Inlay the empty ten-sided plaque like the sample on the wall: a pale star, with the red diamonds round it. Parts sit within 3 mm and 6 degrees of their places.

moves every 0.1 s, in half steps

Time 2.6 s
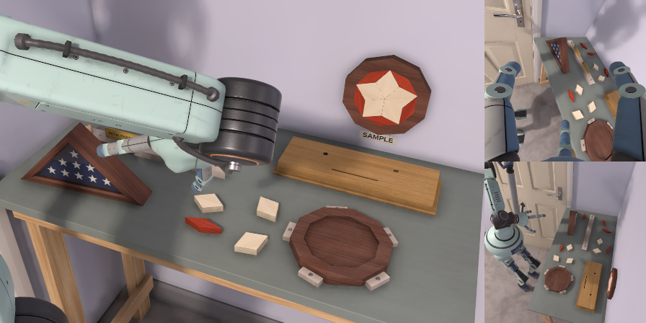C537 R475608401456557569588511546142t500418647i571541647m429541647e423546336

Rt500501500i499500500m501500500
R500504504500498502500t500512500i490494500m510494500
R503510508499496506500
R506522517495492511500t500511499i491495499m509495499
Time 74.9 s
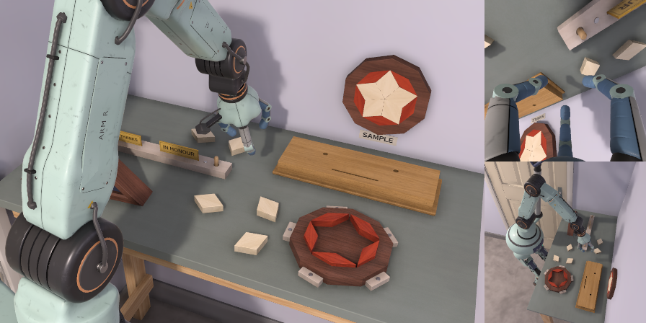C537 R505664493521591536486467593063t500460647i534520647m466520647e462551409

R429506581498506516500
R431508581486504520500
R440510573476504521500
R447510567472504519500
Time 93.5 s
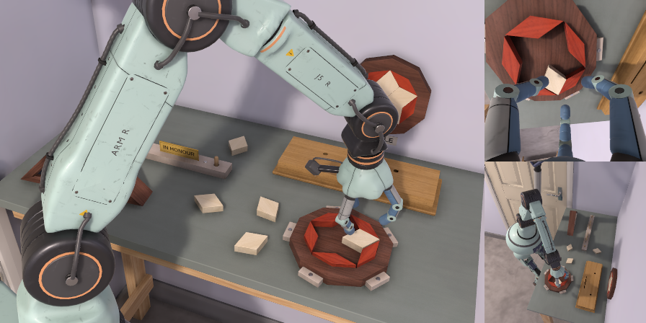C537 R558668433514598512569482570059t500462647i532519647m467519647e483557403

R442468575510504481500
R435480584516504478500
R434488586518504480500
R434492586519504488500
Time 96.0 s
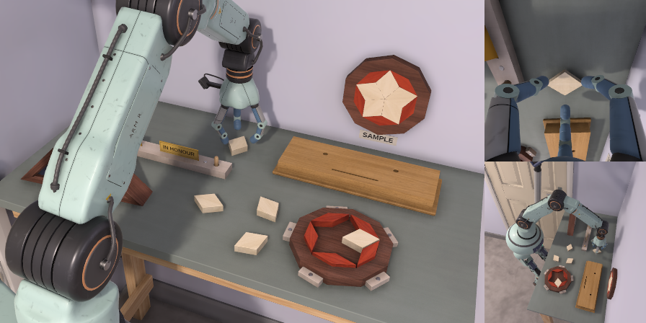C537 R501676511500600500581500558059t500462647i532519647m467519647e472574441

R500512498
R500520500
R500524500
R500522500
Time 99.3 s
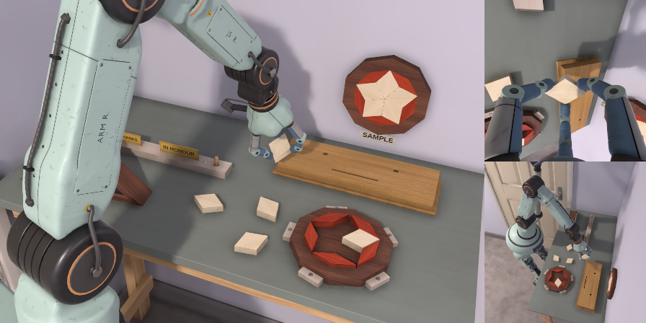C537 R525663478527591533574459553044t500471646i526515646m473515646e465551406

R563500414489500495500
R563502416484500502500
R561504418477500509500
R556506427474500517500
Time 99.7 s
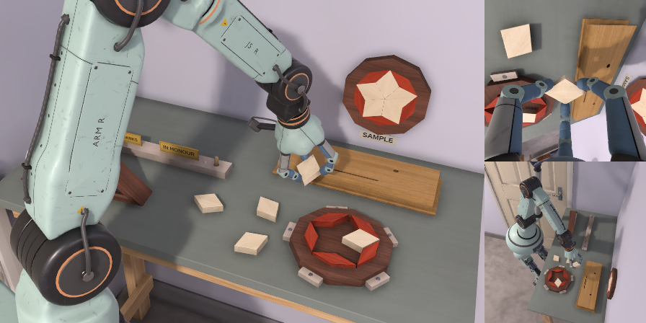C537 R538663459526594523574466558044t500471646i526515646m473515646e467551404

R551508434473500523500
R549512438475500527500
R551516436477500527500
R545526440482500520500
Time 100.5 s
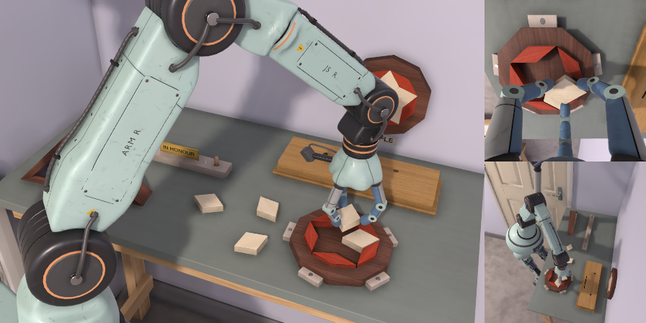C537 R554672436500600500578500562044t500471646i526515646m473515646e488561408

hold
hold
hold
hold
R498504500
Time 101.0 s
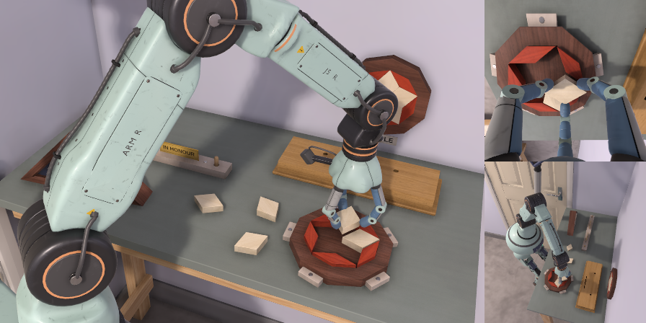C537 R554673436500600500578500562044t500471646i526515646m473515646e488562408

R496508498500502500500
R498510498
R500508500
R500508500
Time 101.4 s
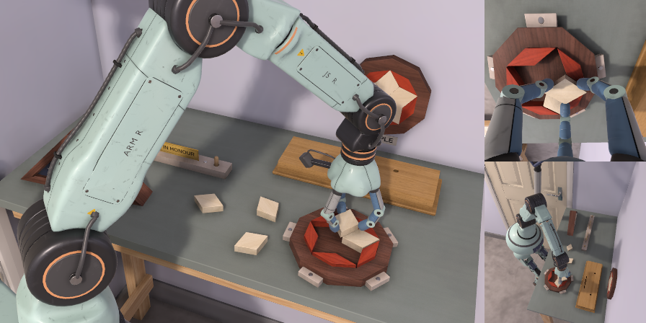C537 R553675436500600500579500562044t500471646i526515646m473515646e489562408

R500506500
R504502502
R506500503
hold
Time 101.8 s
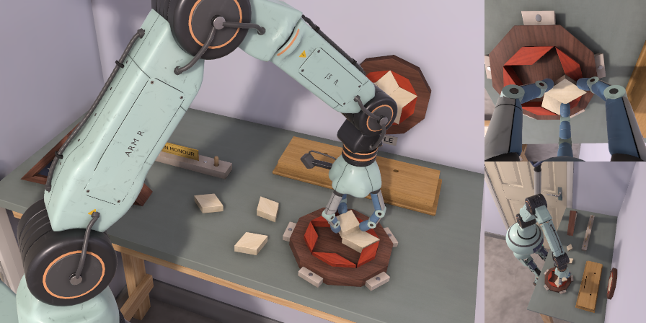C537 R554676437500600500579500562044t500471646i526515646m473515646e490563409

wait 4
Rt500502500i496499499m504498499
Rt500499500i499500500m501500500
Rt500498500i502501500m498501500
Rt500496500i504502500m496502500
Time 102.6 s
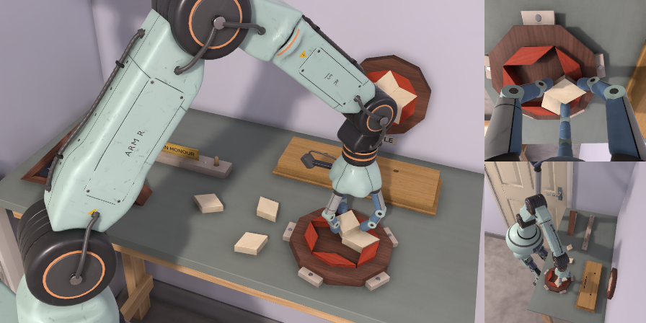C537 R554676437500600500579500562047t500469646i527515647m472516647e490563409

Rt500496500
Ri503502500
Rt500498500
hold
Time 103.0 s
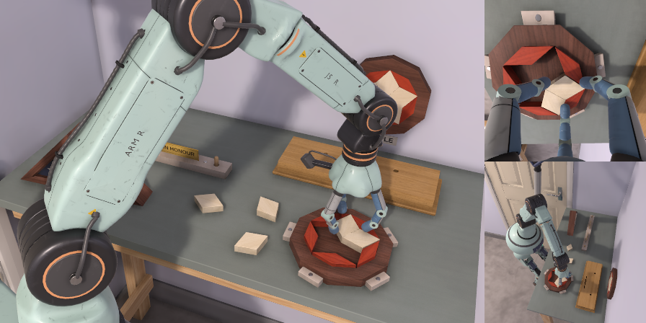C537 R554676437500600500579500562054t500465647i530517647m469518647e490563409

R498500502505500493500
R493502507514500480500
R493502509518500478500
R501500508512500484500
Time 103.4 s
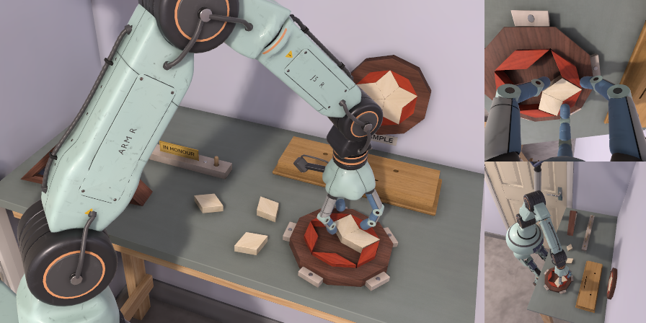C537 R553676438511599508578486561055t500465647i530518647m469518647e485559407

R507500505505500493500
hold
hold
hold
hold
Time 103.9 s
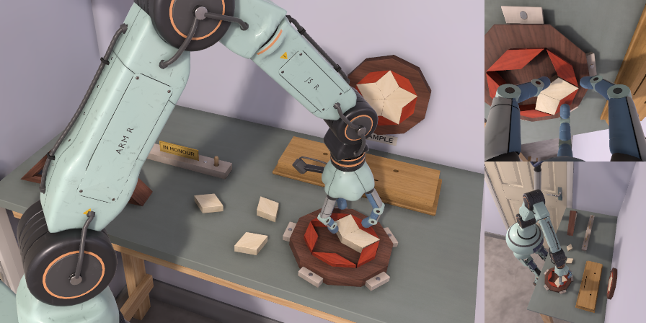C537 R554676439514598511578483561055t500465647i530518647m469518647e485559406

hold
R500488500t500496500i504502500m497502500
R496474502
R481466508502498496500
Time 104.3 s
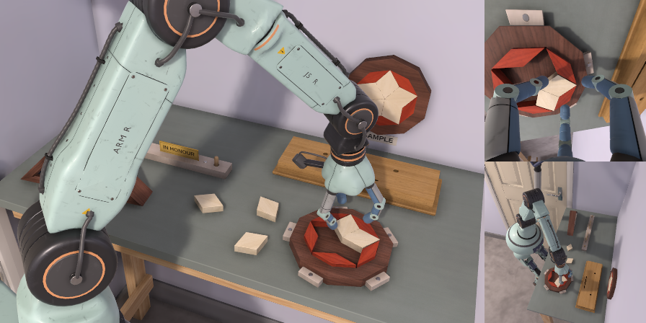C537 R554673439514598511577482561061t500461647i533519647m467519647e483558406

R462466517503496492500
R440474525506492483500
R427484531509486477500
R419492534510482481500
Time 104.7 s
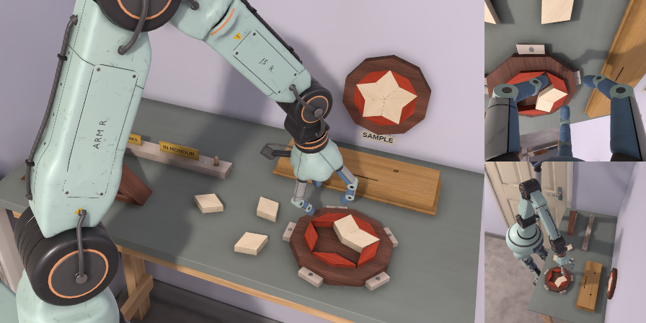C537 R540668445526595518569469565063t500461647i534520647m466519647e470551402

R421498533505480491500
R431502532495482507500
R441504529484484520500
R451508526479486527500
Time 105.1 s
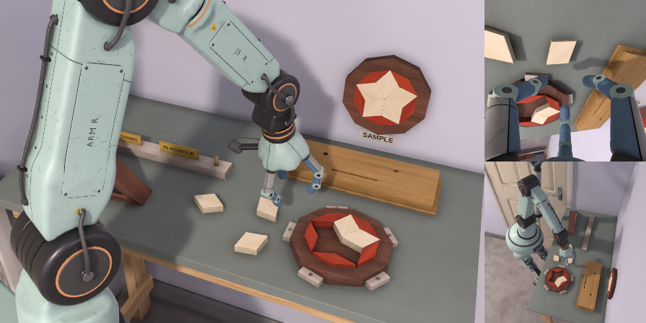C537 R526668452518597515561477576063t500461647i534520647m466519647e464549401

R457512525477488527500
R460522523479490525500
R462532521482494520500
R475534513489496513500
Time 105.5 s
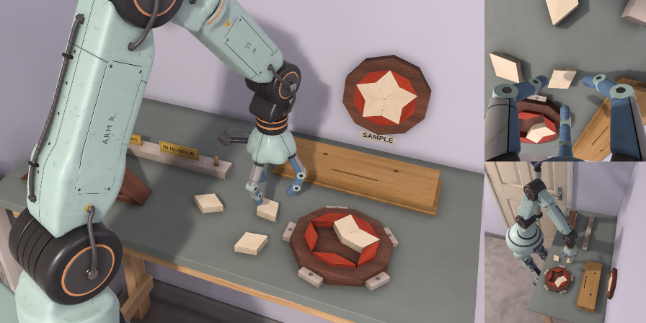C537 R517674456501600501559499581063t500461647i534520647m466519647e469553409

R489530505
R498516500
hold
R500500500
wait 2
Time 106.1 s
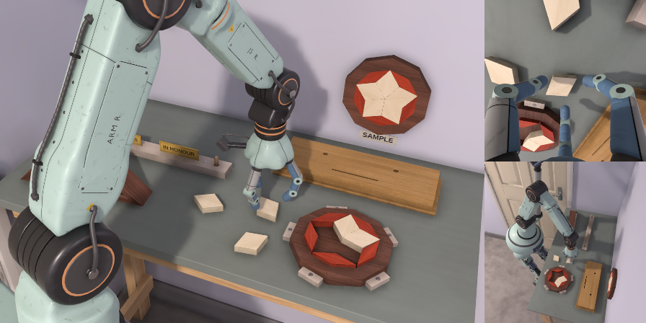C537 R516677456500600500558500581063t500461647i534520647m466519647e471555411

R500506498
R500512498
R500518498
R498524498
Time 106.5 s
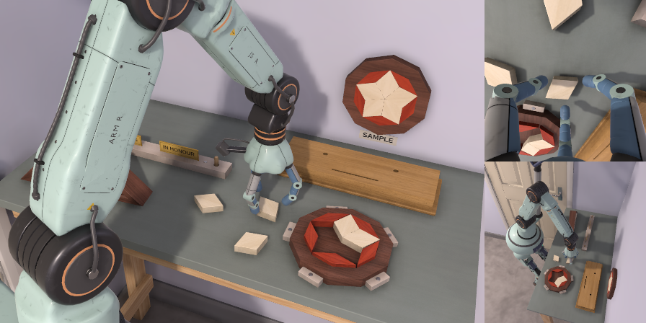C537 R516680456500600500558500581063t500461647i534520647m466519647e472556412

R498522498
R500514500
R500506500500498500500
R500502500
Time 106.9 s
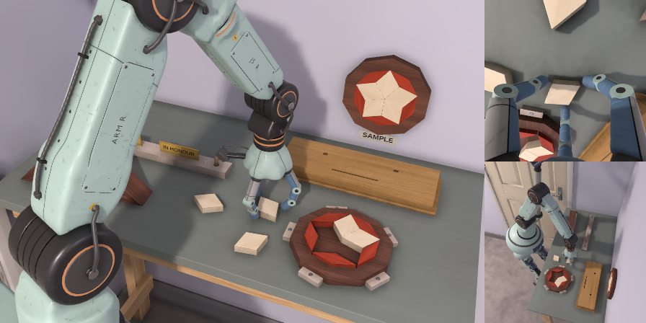C537 R516682456500600500557500582063t500461647i534520647m466519647e474557414

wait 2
Rt500505500i495498500m505498500
hold
Rt500505500i495497500m505497500
Rt500505500i496497500m504497500
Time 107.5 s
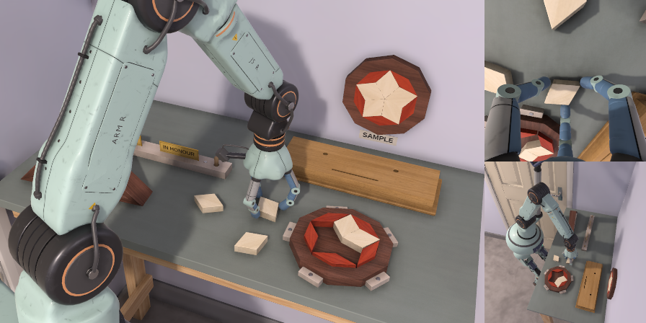C537 R516682456500600500557500582053t500465647i530518647m470517647e474557414

Rt500504499i496497499m504497499
Rt500505499i493496498m507496498
hold
Rt500506499i492496498m508496498
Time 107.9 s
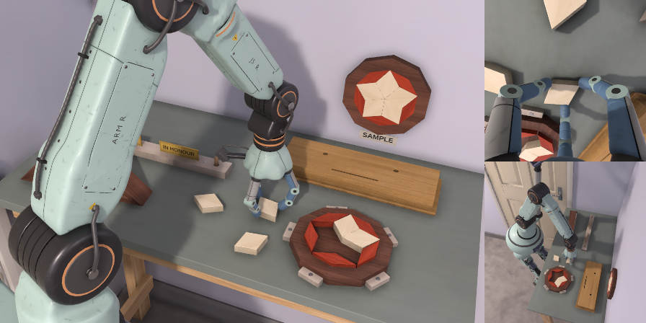C537 R516682456500600500557500582049t500468646i528516646m472516646e474557414

hold
hold
hold
R500488500
R502472500502500498500
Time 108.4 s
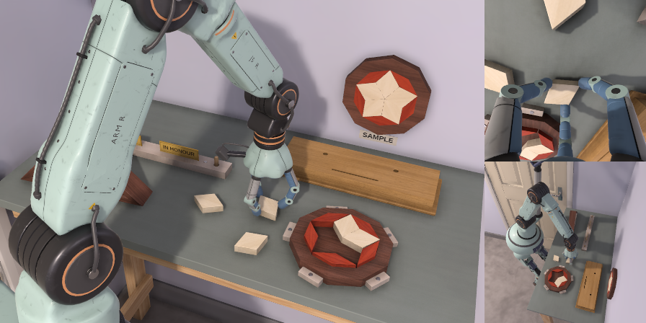C537 R516680456500600500557500582048t500468647i528516647m472516647e473556413

R509456493505496493500
R516448484511492487500
R522454477516486480500
R527468475517482476500
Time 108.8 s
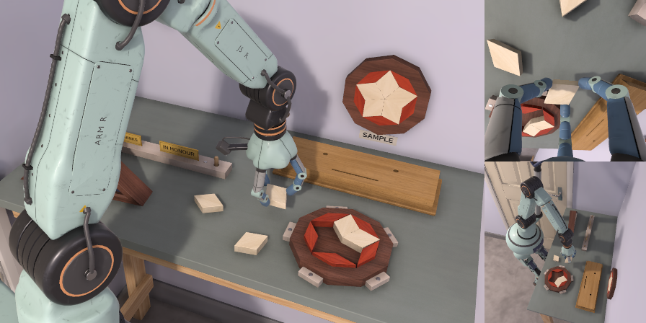C537 R520671452511599510550485586048t500468647i528516647m472516647e466551405

R536478468513480474500
R544486463507476477500
R548494462497474488500
R552498462486476502500
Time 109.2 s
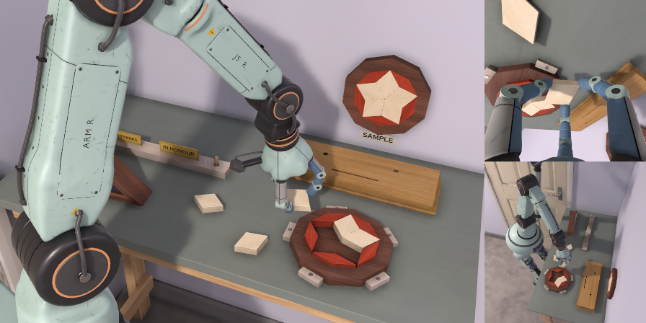C537 R530668445520597516531479593048t500468647i528516647m472516647e463549399

R548502466480478514500
R545504471478480521500
R543510471480484522500
R541516471484488520500
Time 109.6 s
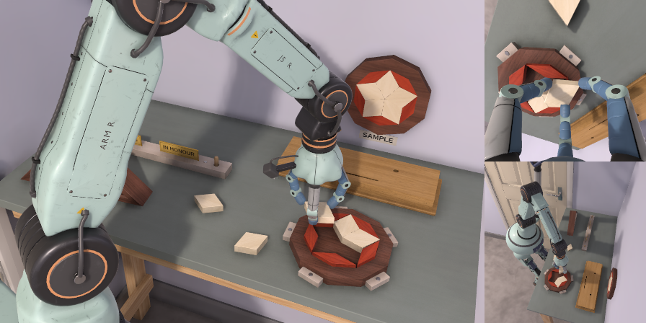C537 R539670437504600503520496598048t500468647i528516647m472516647e474553404

R528522481491494511500
R513522490496498504500
R502514498
R500506500
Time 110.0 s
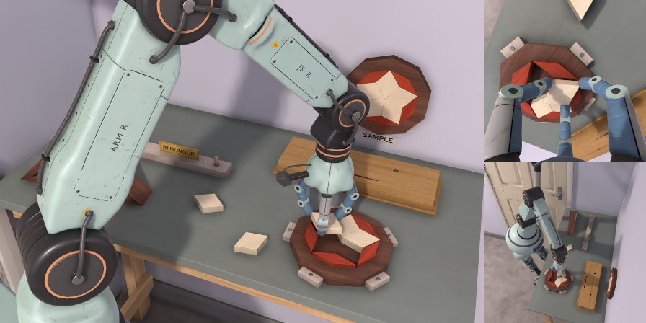C537 R542673435500600500518500598048t500468647i528516647m472516647e481557406

R500502500500500498500
R500500500
hold
hold
R500500498
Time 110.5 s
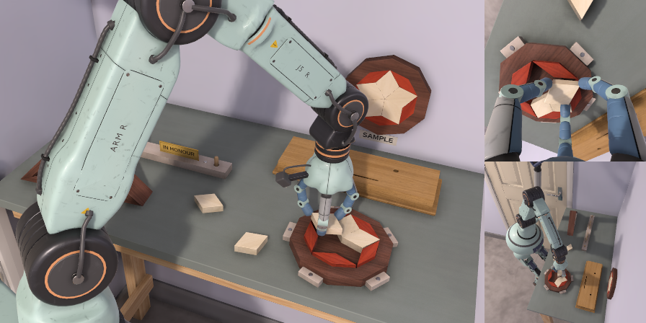C537 R542673435500600500518500598048t500468647i528516647m472516647e481557406

R502500498
R502502498500502500500
R502506498
R500508498
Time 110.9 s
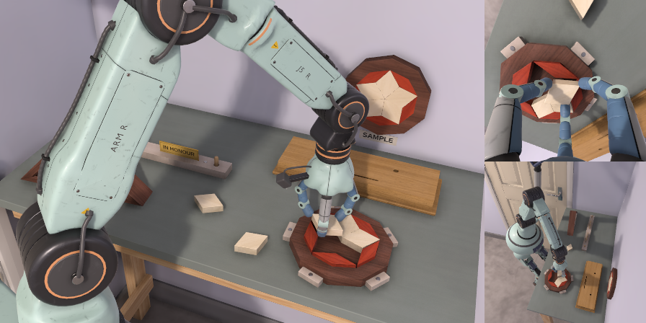C537 R542674435500600500519500598048t500468647i528516647m472516647e481557406

R500508498
R500508500
R500508500
R500504504
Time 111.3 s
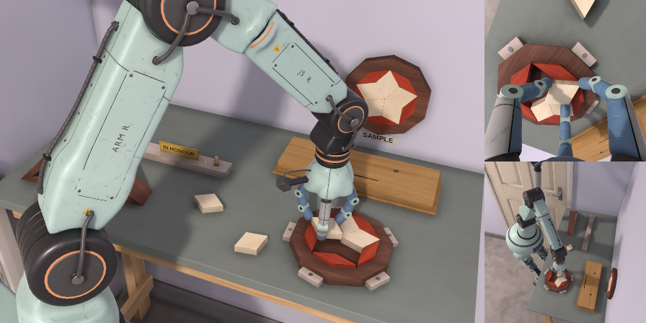C537 R542676435500600500519500598048t500468647i528516647m472516647e482558407

R499500506500498500500
hold
R500500502
hold
hold
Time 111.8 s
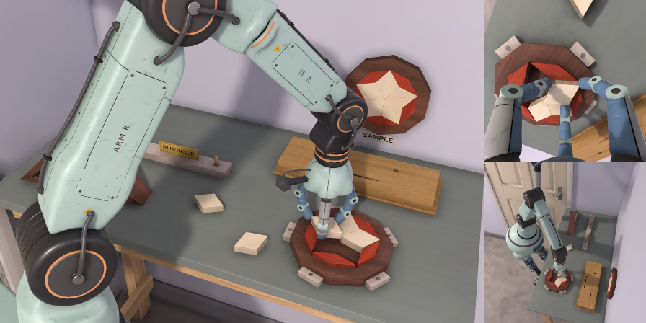C537 R542676435500600500518500598049t500468647i528516647m472516647e482558407

hold
Rt500503499i497498499m504498499
Rt500501500i499500500m501500500
Rt500498500i502501500m498501500
Rt500496500i503502500m496502500
Rt500495500i504502500m496502500
Ri503501500
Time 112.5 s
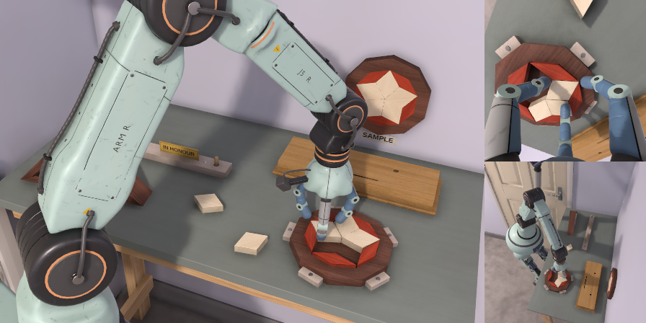C537 R542676435500600500518500598057t500464647i532518647m469518647e482558407

hold
hold
R510500497508500499500
R529502493524500497500
R532502494528500495500
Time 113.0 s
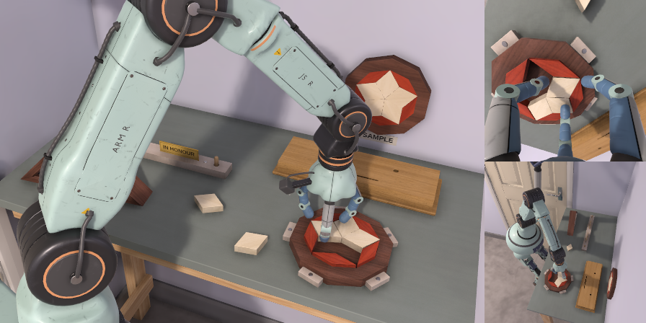C537 R545676435501600508518492598059t500463647i533518647m468519647e483558405

R514502502518500496500
R499500508508500497500
hold
R498500502
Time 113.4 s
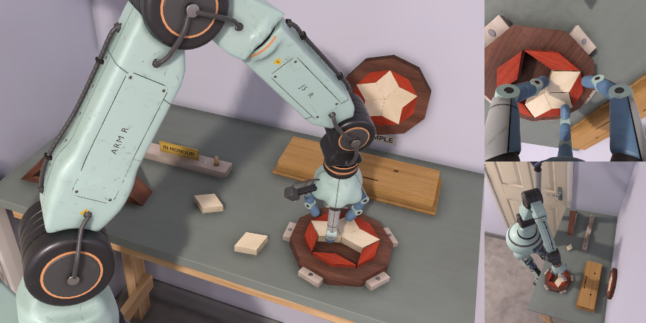C537 R546676436503599517517483597059t500463647i533518647m468519647e483557404

hold
hold
hold
R500486500
